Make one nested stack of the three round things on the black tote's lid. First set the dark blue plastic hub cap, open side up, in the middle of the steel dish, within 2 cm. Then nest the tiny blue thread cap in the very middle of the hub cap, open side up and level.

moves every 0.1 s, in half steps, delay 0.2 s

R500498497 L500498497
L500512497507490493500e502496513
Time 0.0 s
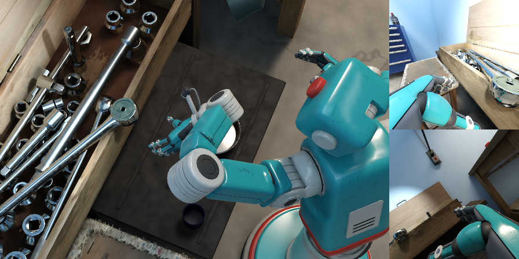C566 R570831436409487462464483592063t510492581i514569582m503570583r492570580l481569568e654826413 L483815386434567535547500588063t510508581i514431582m503430583r492430580l481431568e502773345

L500534497518472484500e501494525
R501500499 L501558499529454475500e497500535
L501576499539438468500e482522530
L504586498543430463500
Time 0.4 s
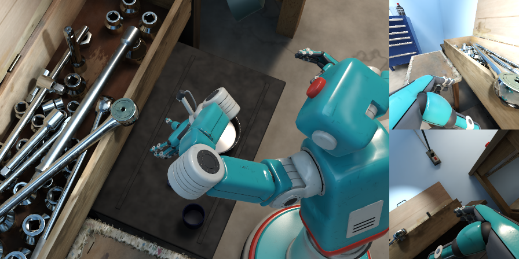C566 R570831436409487462464483592063t510492581i514569582m503570583r492570580l481569568e654826413 L483820386435569532534489593063t510508581i514431582m503430583r492430580l481431568e502772347

L507592498543426463500
L510592498541426465500
L513590501540424466500
L513588504540424466500
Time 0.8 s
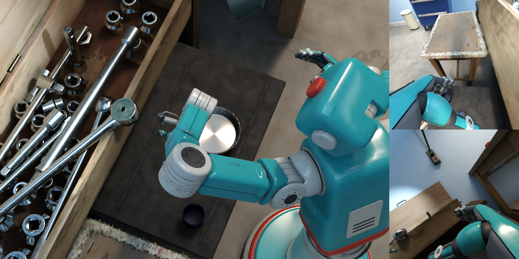C566 R570831436409487462464483592063t510492581i514569582m503570583r492570580l481569568e654826413 L484839386440577522478458588063t510508581i514431582m503430583r492430580l481431568e497780350

L510588504539424468500
L511584503537422469500
L511580503537422469500
L511574503537422469500
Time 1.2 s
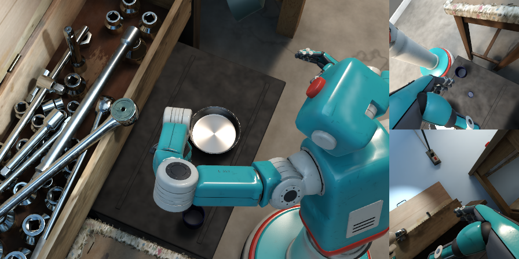C566 R570831436409487462464483592063t510492581i514569582m503570583r492570580l481569568e654826413 L486858387450586514427450546063t510508581i514431582m503430583r492430580l481431568e492793348

L510570498536422471500
L510564495536420474500
L511558494535420475500
L512550490535418475500
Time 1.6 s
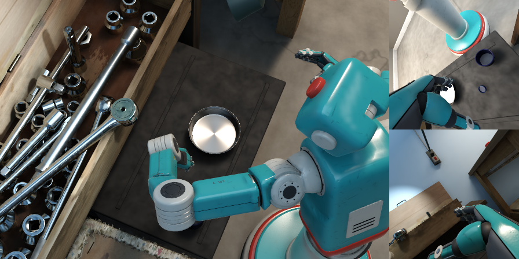C566 R570831436409487462464483592063t510492581i514569582m503570583r492570580l481569568e654826413 L488873387461591512408462491063t510508581i514431582m503430583r492430580l481431568e492805341

L512542484535418478500e520538453
L516534480533418479500
L518528475531416482500
L519524474531414482500
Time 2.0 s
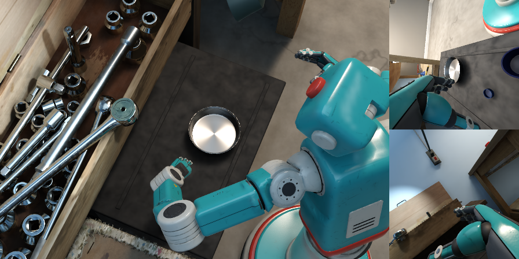C566 R570831436409487462464483592063t510492581i514569582m503570583r492570580l481569568e654826413 L491885386470594515427488432063t510508581i514431582m503430583r492430580l481431568e495813333

L520518473529414484500
L522516471526414484500
L522514468524414484500
L520516470522412485500e560548463
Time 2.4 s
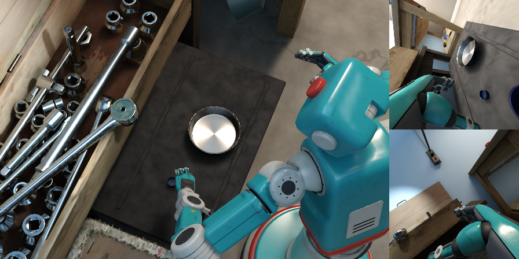C566 R570831436409487462464483592063t510492581i514569582m503570583r492570580l481569568e654826413 L495891380472594518490516402063t510508581i514431582m503430583r492430580l481431568e502820322

L519518468519412485500e569554471
L519520468519412485500e577556479
L520524470518412484500e582558489
L518522475515422487500e572550499
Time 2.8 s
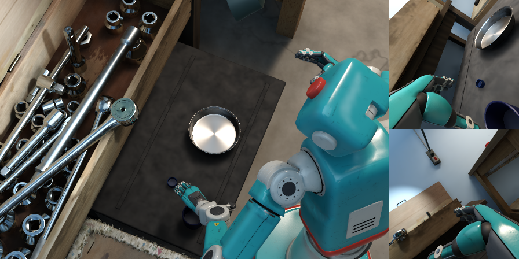C566 R570831436409487462464483592063t510492581i514569582m503570583r492570580l481569568e654826413 L500895373473595515553528420063t510508581i514431582m503430583r492430580l481431568e515830314

L512518481510440490500e557538507
L507510487505464494500
L503504494503486497500
hold
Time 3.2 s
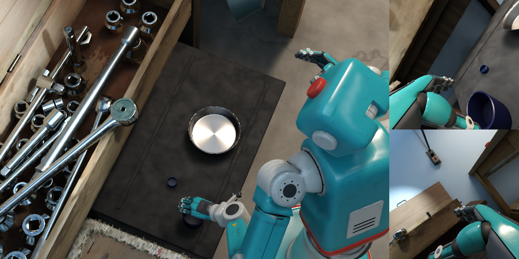C566 R570831436409487462464483592063t510492581i514569582m503570583r492570580l481569568e654826413 L503899369474596511586528457063t510508581i514431582m503430583r492430580l481431568e531840313

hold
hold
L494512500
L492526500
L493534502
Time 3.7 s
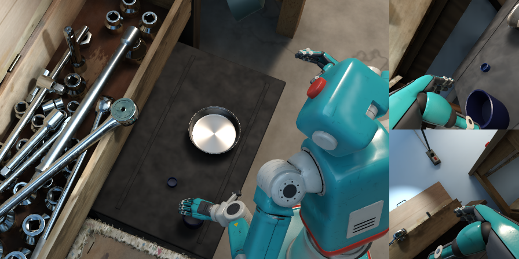C566 R570831436409487462464483592063t510492581i514569582m503570583r492570580l481569568e654826413 L503900368475596510589527463063t510508581i514431582m503430583r492430580l481431568e533841313

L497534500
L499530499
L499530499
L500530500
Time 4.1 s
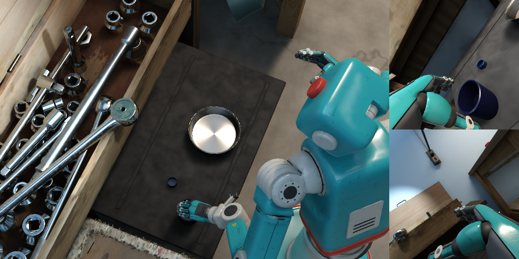C566 R570831436409487462464483592063t510492581i514569582m503570583r492570580l481569568e654826413 L502906368475596510589527462063t510508581i514431582m503430583r492430580l481431568e533845316

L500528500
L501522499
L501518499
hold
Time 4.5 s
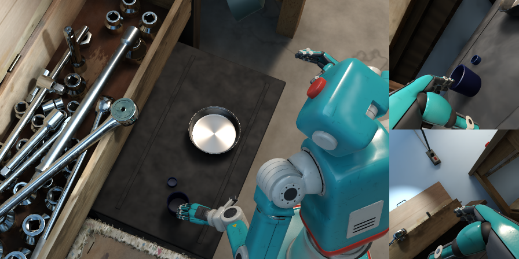C566 R570831436409487462464483592063t510492581i514569582m503570583r492570580l481569568e654826413 L502913369475596511589527462063t510508581i514431582m503430583r492430580l481431568e535848320

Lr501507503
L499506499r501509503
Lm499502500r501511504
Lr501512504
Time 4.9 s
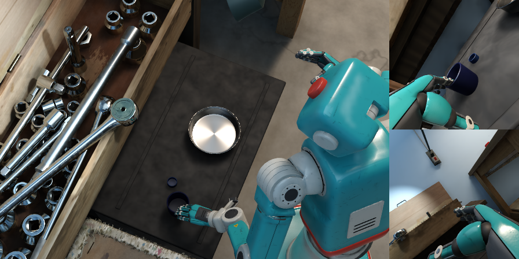C566 R570831436409487462464483592063t510492581i514569582m503570583r492570580l481569568e654826413 L502915368474596511588528462063t510508581i514431582m503429582r491423578l481431568e536849321

L500502497r501514504
L500490497m499503501r501515504
L501474499r502516504
L500458500501498499500r502513503e485480478
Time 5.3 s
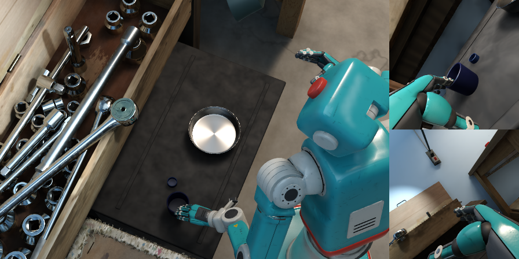C566 R570832436409487462464483592063t510492581i514569582m503570583r492570580l481569568e654826413 L501914368474596511588528462063t510508581i514431582m503430582r491425578l481431568e536849321

L496450502m500499500r500501501
L485454510499496499500r499493499
L472464521499494499500r499492498
L461480529500492500500
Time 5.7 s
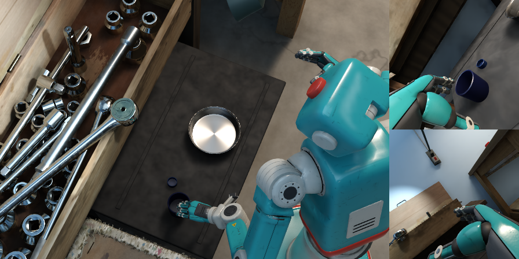C566 R570831436409487462464483592063t510492581i514569582m503570583r492570580l481569568e654826413 L501906369474596511589528464063t510508581i514431582m502431583r492437582l481431568e533845317

L458492532501492501500r500497499
L467498526
L479500516500498500500
L490500507
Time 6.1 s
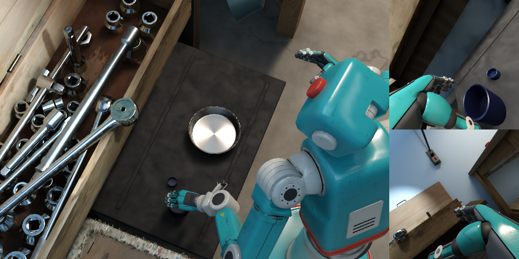C566 R570831436409487462464483592063t510492581i514569582m503570583r492570580l481569568e654826413 L493902375474596509591528468063t510508581i514431582m502431583r492430580l481431568e529846320

hold
hold
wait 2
L503514497
L504530496
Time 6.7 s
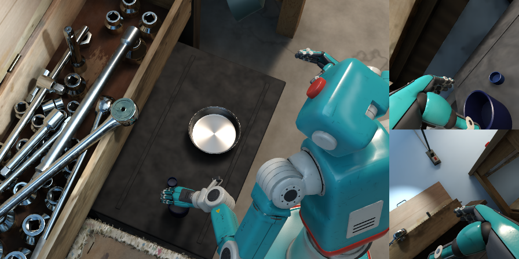C566 R570831436409487462464483592063t510492581i514569582m503570583r492570580l481569568e654826413 L491902377474596509591527469063t510508581i514431582m502431583r492430580l481431568e527847322

L506534497
L503532497
L501532499
L500532500
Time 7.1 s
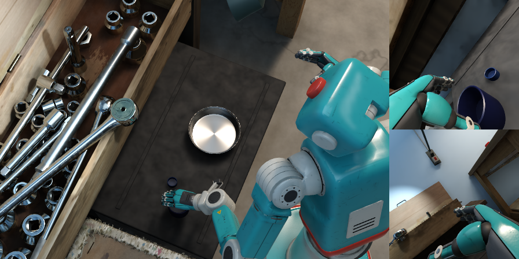C566 R570831436409487462464483592063t510492581i514569582m503570583r492570580l481569568e654826413 L492907376474596509591527469063t510508581i514431582m502431583r492430580l481431568e529849324

L500526500e499510518
L500520500
L501512499
hold
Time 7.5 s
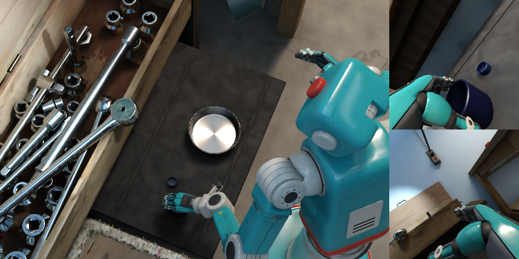C566 R570831436409487462464483592063t510492581i514569582m503570583r492570580l481569568e654826413 L492914376474596509591527469063t510508581i514431582m502431583r492430580l481431568e530852328

hold
Li500503501
Lt500493501m500505500r500505500l500504502
Li500502501
Lt500493501r500505500
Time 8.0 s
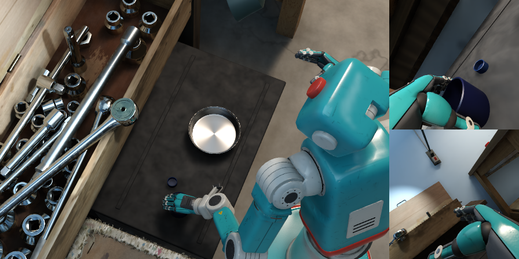C566 R570831436409487462464483592063t510492581i514569582m503570583r492570580l481569568e654826413 L492915376474596509591528469063t510508581i514429581m502431583r492430580l481431568e531852329

Lt500500501m500504500r500505500
Lt500498501m501500500r500503500l500502501
Lt500491501i500506502m501500500
Lt500484501i500508503m500502500
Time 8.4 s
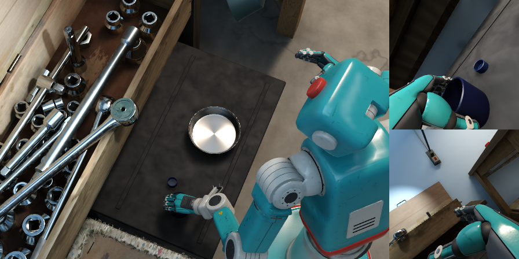C566 R570831436409487462464483592063t510492581i514569582m503570583r492570580l481569568e654826413 L492915376474596509591528469063t510505582i514428581m502435583r492437580l481435570e531852329

Lt501482501i499510503m500504500
L500496500m500505500
L500482500
L502466507
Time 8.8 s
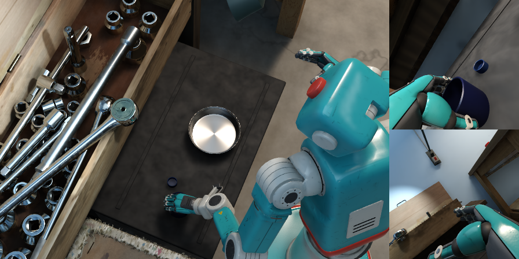C566 R570831436409487462464483592063t510492581i514569582m503570583r492570580l481569568e654826413 L492915376474596509591527469061t510503582i514429581m502435583r492438580l481437570e531852328

L514456529
L527454553
L535458571500502500500
L538464582500508500500
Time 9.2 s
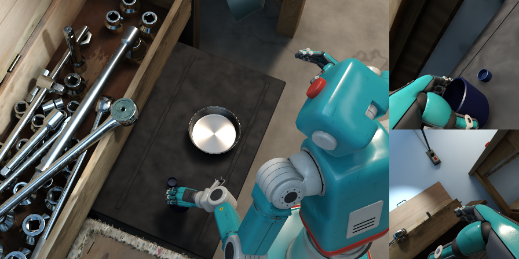C566 R570831436409487462464483592063t510492581i514569582m503570583r492570580l481569568e654826413 L494908381474596509591527469060t510503582i514430582m502435583r492438580l481437570e530851327

L542474589501520499500e499520554
L546484593501530499500e494516555
L545492595501536501500e495514561
L545498595500538500500
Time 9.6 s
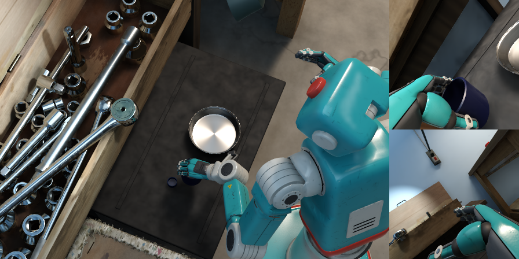C566 R570831436409487462464483592063t510492581i514569582m503570583r492570580l481569568e654826413 L502902399475596511588527460060t510503582i514430582m502435583r492438580l481437570e531855335

L544500594500536500500
L542500589501534499500
L536500575501528499500
L530500559500522500500
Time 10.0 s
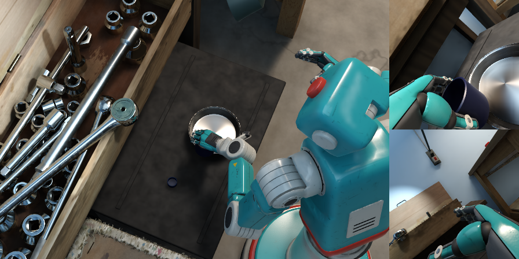C566 R570831436409487462464483592063t510492581i514569582m503570583r492570580l481569568e654826413 L511901417478596516576527441060t510503582i514430582m502435583r492438580l481437570e531858348

L520498540500516500500
L511498524500510500500
L505498510501504499500
hold
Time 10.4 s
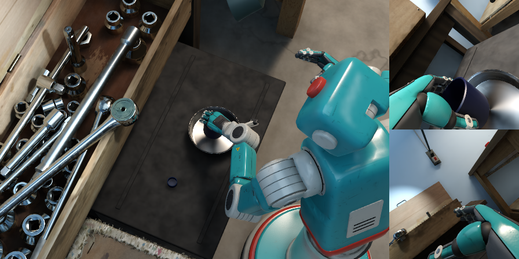C566 R570831436409487462464483592063t510492581i514569582m503570583r492570580l481569568e654826413 L517902431482596520564527428060t510503582i514430582m502435583r492438580l481437570e532858358

Li500508502
hold
hold
hold
